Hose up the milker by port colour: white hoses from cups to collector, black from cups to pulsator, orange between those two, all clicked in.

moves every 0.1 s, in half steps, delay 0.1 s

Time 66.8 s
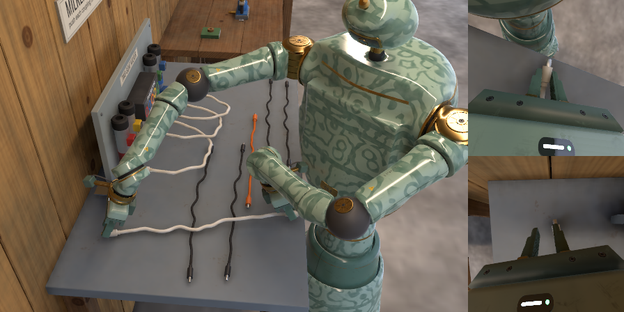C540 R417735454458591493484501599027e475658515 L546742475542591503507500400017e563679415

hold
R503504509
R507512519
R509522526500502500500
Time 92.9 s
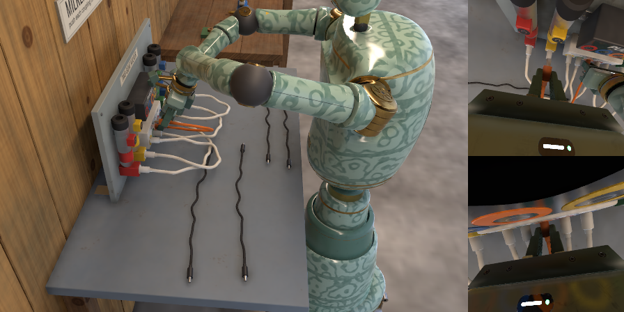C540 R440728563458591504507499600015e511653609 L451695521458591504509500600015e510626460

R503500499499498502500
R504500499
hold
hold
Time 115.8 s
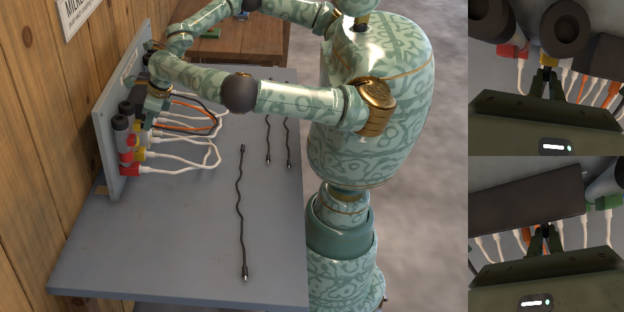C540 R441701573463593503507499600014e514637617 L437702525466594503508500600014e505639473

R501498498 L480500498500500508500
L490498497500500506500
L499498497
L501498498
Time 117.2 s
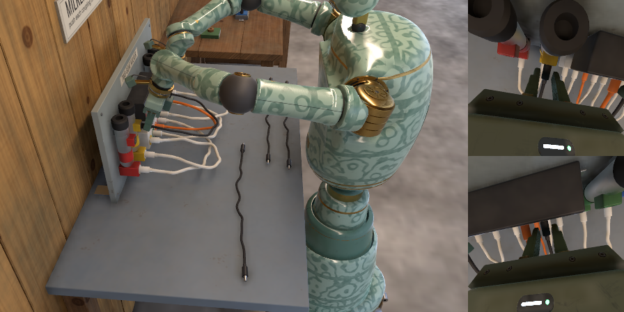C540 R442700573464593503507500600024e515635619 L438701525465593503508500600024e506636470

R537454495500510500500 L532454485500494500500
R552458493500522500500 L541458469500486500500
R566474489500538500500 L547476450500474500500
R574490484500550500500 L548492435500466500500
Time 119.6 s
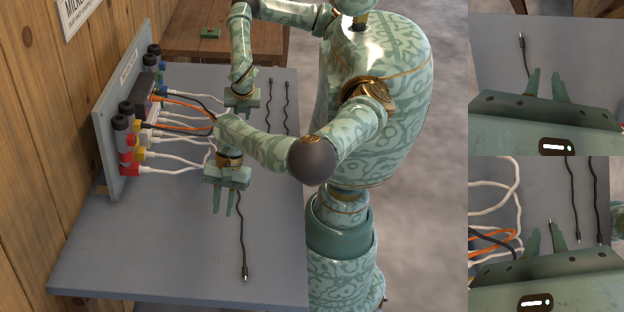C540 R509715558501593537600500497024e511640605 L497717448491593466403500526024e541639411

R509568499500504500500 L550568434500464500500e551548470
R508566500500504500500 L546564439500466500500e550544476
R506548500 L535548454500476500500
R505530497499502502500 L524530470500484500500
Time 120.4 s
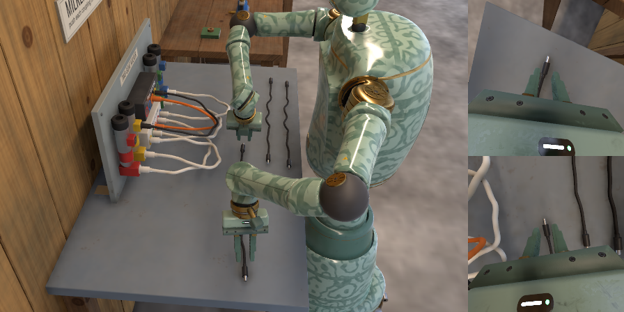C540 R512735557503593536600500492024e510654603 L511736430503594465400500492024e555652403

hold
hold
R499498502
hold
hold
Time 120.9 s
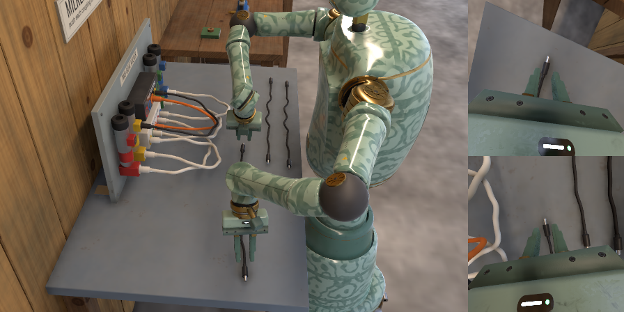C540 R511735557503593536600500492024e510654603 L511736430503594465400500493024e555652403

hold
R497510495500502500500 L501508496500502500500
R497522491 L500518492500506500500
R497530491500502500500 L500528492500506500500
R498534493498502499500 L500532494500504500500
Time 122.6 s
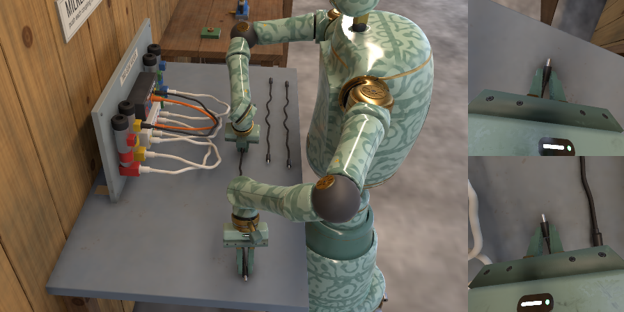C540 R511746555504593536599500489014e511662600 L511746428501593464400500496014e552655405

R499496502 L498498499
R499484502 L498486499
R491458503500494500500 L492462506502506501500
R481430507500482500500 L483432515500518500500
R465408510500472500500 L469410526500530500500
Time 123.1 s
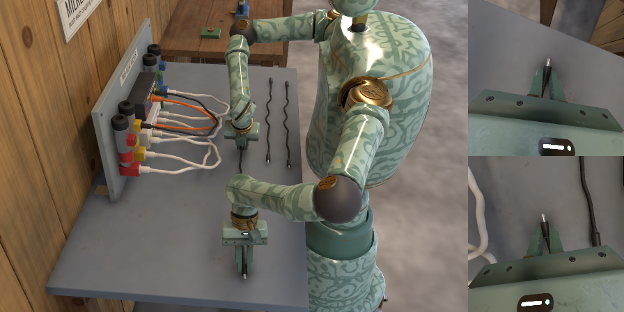C540 R509740556503593536600500493014e510655602 L509741429500594465400500500014e554653404

R452398514501464498500 L458400535500538500500
R443394514501458498500 L449394541500544500500
R444392512500456500500e514416521 L448392545498546499500
R445394508500458500500e517424518 L449394549498546499500e485476508
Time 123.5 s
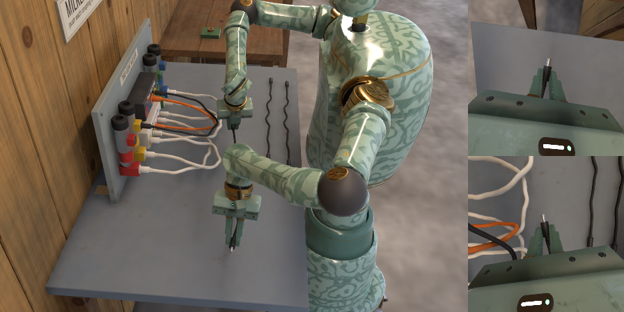C540 R499718559493593535598500521014e512636606 L500720437489593466404500529014e552646405

R446400504500458500500e521430513 L450398551500544500500e471448520
R444408497502456501500e520438509 L448410557500544500500e464438527
R441418494502454501500 L444418564500546500500
R442442490500454500500 L444442571500550500500
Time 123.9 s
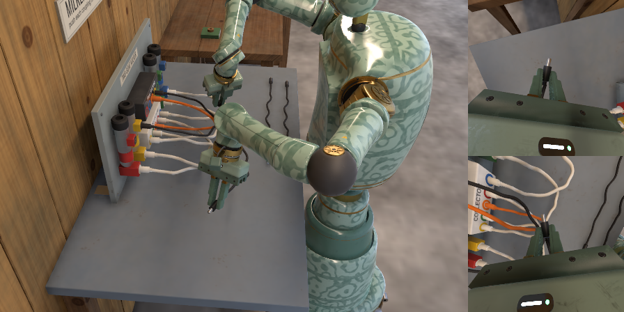C540 R487697559482593531586500550014e516623608 L489699448479593471419500559014e545636410

R436456484500450500500 L437454579500552500500
R437472480500448500500 L437470587500554500500
R438484476500448500500 L438482592502554501500
R439492473498448499500 L438494596502554501500
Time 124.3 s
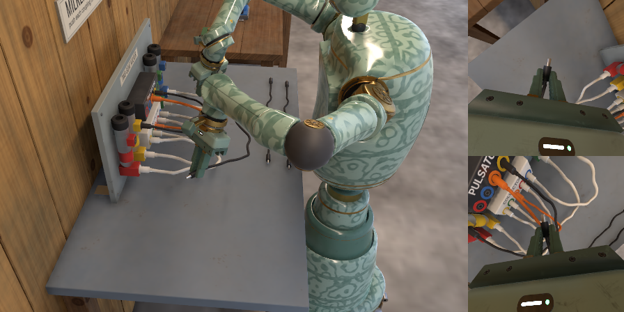C540 R474689555473593523562499578014e517621607 L476690466470593480447501585014e533630420

R439500466497448501500 L437502600502554501500
R441508462499448502500 L438508604502554501500
R442516459500450500500 L439514607502554501500
R447522462498456499500 L445518594502546501500
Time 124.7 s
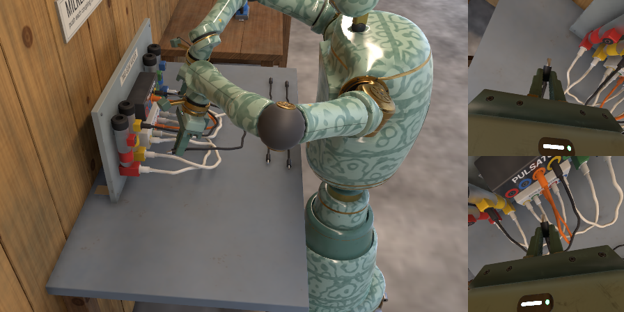C540 R460689548466593511529499596014e515625603 L462691487465594494484501599014e521630433

R453530469497464501500 L449518576502536501500
R462536480499476502500 L457516549501524503500
R471540491 L467514525501512503500
R480534496500496500500 L479512508
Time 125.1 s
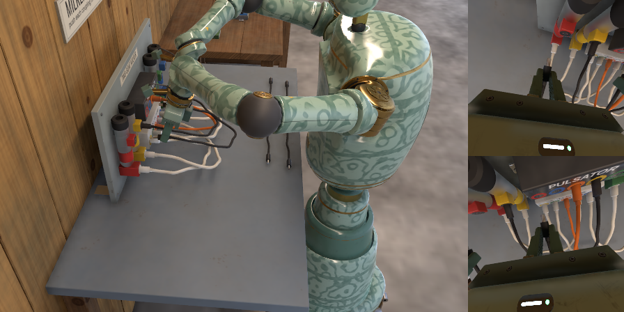C540 R450696543464593503507499600014e512633598 L452694502464593502508501600014e514633443

R488524498 L487508500
R494512500 L494502500
R499504502 L498500499
R502500501
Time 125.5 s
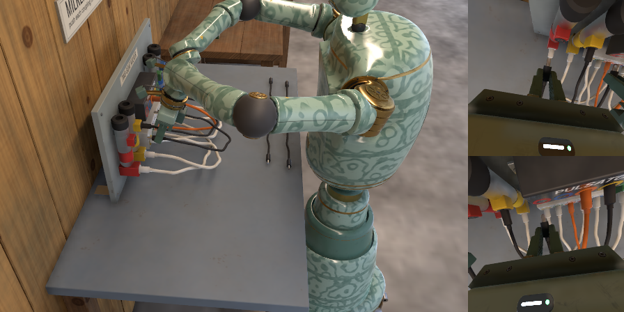C540 R448700543464593503506499600014e512636597 L449695502464593503509500600014e513634444

hold
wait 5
R499500502
R495500503
R488500505
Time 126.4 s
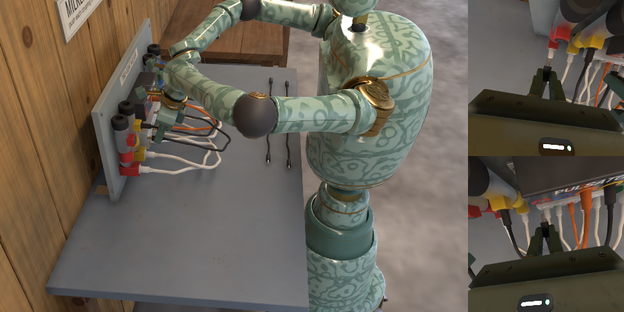C540 R448701543464593503506499600014e511636597 L449696502464593503508500600014e513634444

R484500503
R482500503
R483500501
R485498502
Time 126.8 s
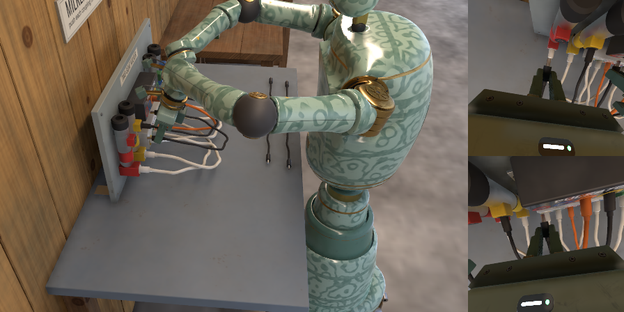C540 R444701544465594503506499600014e511638595 L449696502464593503508500600014e513634444

R485498502
R489498501
R494500500
R494500500
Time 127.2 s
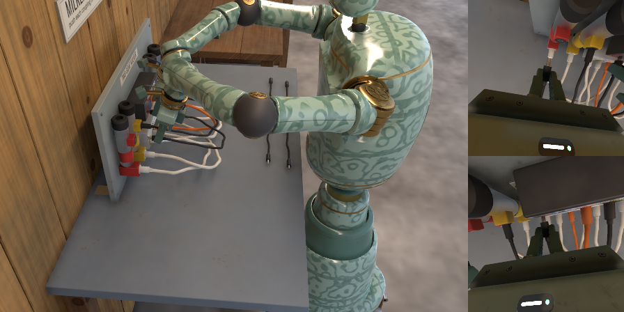C540 R442701544465594503506499600014e511639593 L449696502464593503508500600014e513634444

hold
R496500501499500502500
R496500501
hold
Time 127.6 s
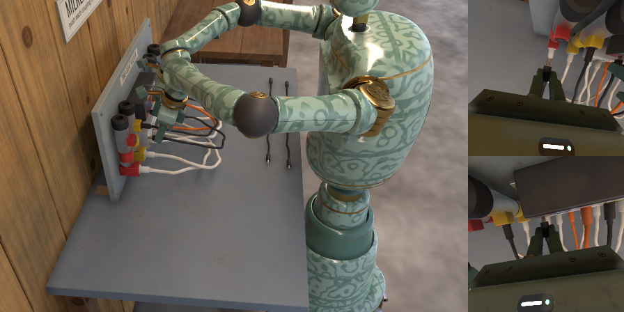C540 R441701544465593503506499600014e511639593 L449696502464593503509500600014e513634444

R494500500
R489500501
R480500502
R472500502501500504500
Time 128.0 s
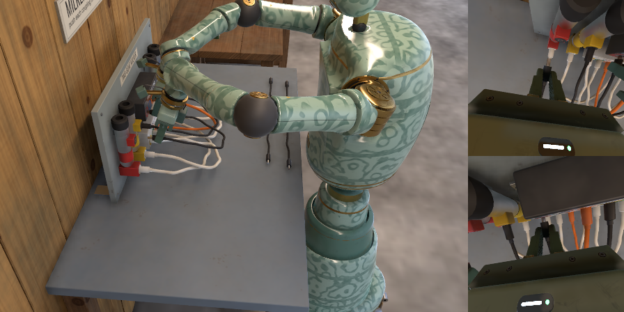C540 R440701544465594503506500600014e511639592 L450695502464593503508500600014e513634444

R466500502500500506500
R461502503
R461502504500498508500
R472502504
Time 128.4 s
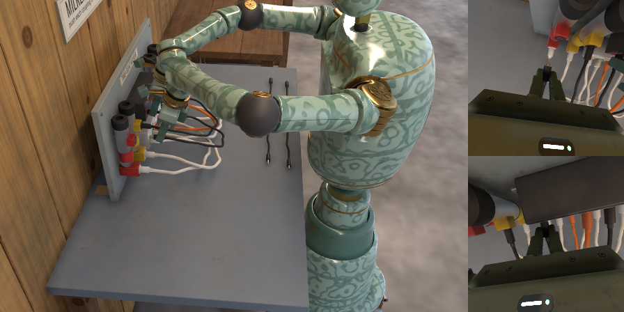C540 R439701544466594503507500600014e511641589 L451695502464593503509500600014e513634444

R482500503500498506500
R494500500
R502500501499500504500
R504500499499500502500
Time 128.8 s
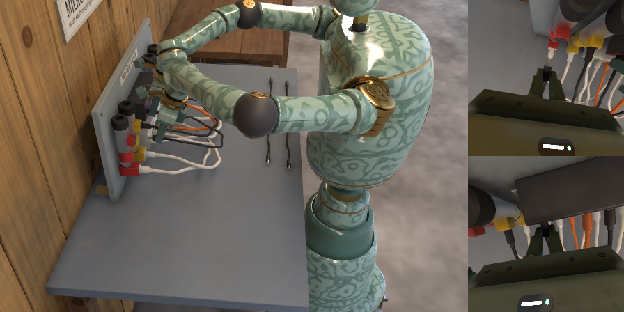C540 R439701544464593503507500600014e511640592 L449696502464593503508500600014e513634444

hold
hold
R504498499500500500510
R506498500 L502498501
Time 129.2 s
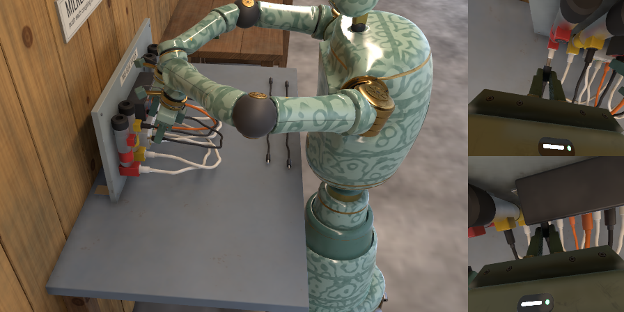C540 R439701544464593503507500600024e511639592 L449696502464593503508500600014e513634444

R506496500
R504494499
R508480500
R518466502 L499500502
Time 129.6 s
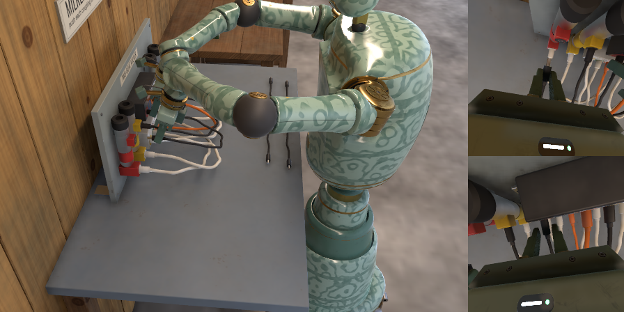C540 R440699544464593503507500600024e511638593 L449696502464593503508500600014e513634444

R533454508 L500502508
R543450518 L497506518
R546460533 L488512530
R546476540 L482520536
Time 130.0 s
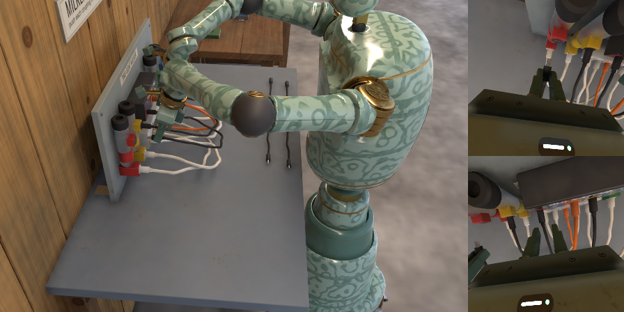C540 R448690548463593503507500600024e513629602 L448697505464593503509500600014e512635447

R531488529 L481524526
R515496513 L482522511
R504500501501500498500 L489514501
R503500499
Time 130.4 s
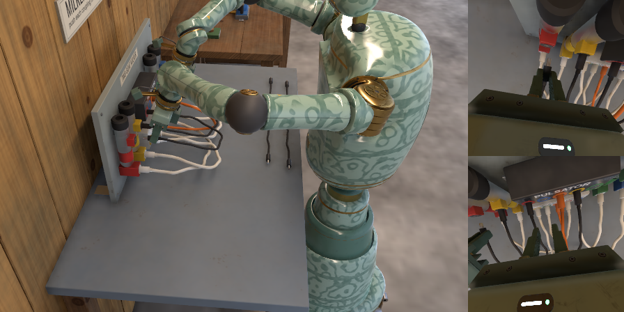C540 R452689551464593503506500600024e515627607 L444702509464593503508500600014e509637452

hold
hold
hold
hold
L499500497
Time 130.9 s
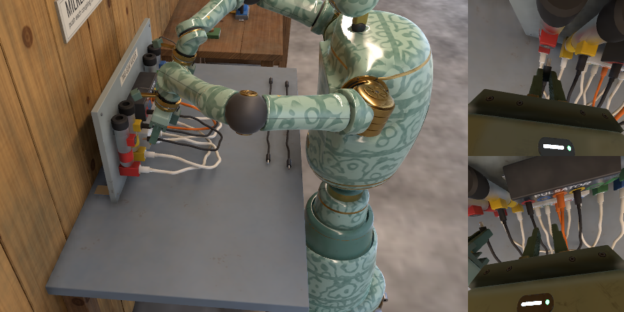C540 R452689551464593503507500600024e515627607 L444702509464593503509500600014e509638452

L495500494
L490500491
L487500489
L483500493
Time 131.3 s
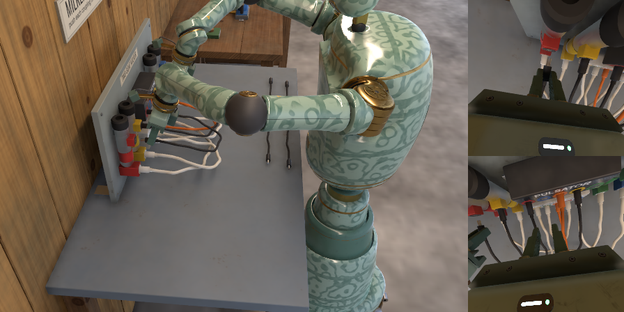C540 R452689551464593503507500600024e515627607 L442702507464593503508500600014e509638452

L484498499
L485498502
L485498502
L489498501
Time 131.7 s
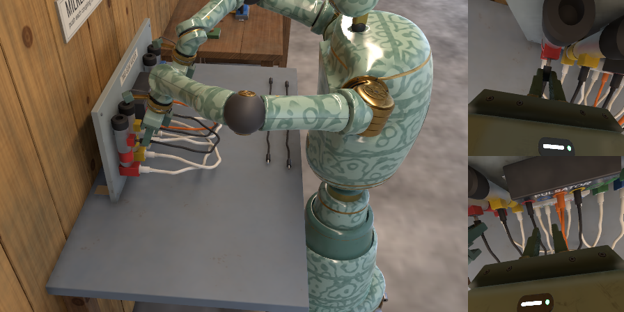C540 R453689551464593503507500600024e515627607 L439702507464593503509500600014e508639454

L490500499
hold
hold
hold
L487500500
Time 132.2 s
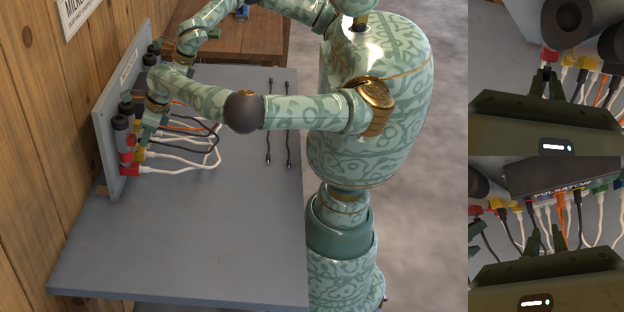C540 R453689551464593503506500600024e515627607 L438702507465593503509500600014e508639455

L481500500501500503500
L475500500501500504500
L466500500500500506500
L462500501
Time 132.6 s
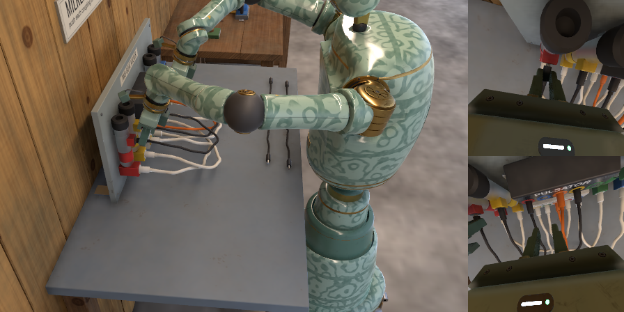C540 R453688551464593503506500600024e515627607 L437702507465594503509500600014e508640456

L464500501
L473500500
L482500498
L492500498501500504500
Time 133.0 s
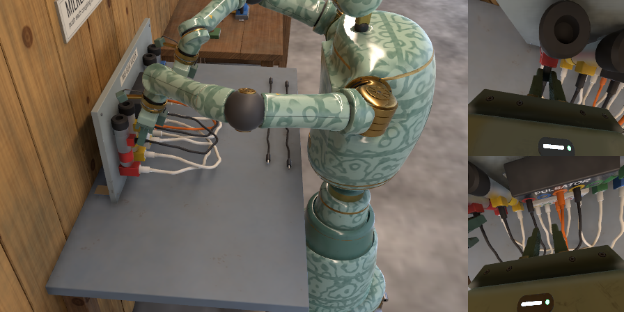C540 R454688551464593503506500600024e515627607 L436702507465594503508500600014e507640457

L501498498
L503498499
hold
R502498501 L500498500
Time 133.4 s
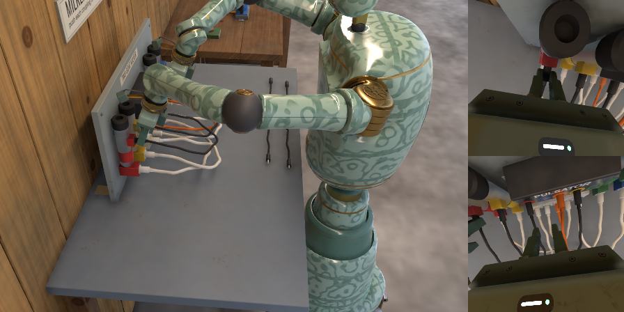C540 R452689552464593503507500600024e515627607 L436702507464593503508500600014e507640456

hold
L500498500500500500510
L503498499500500500506
L504498499
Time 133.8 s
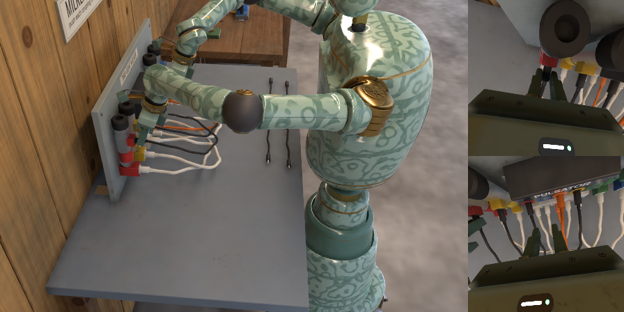C540 R452689551464593503507500600024e515627607 L436702507465593503508500600022e508640456

L504496499499500502505
L506492500
L513478500500500500500
R503498503 L521462500
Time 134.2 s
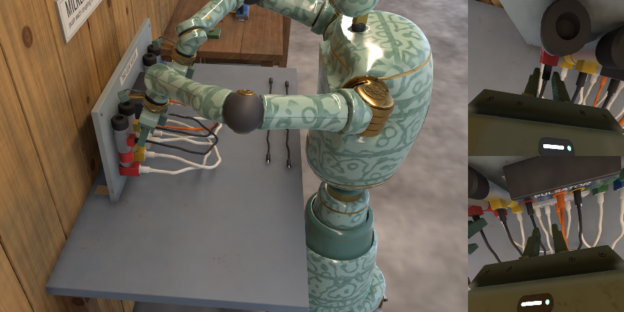C540 R452689551464593503507500600024e515627607 L437701507464593503508500600025e508638455

R516498522500508500500 L537456501500490500500
R534498546500520500500 L555460505500478500500
R556500576500534500500e521484567 L570474511498466499500
R572500598500544500500e529484582 L579490516498456499500
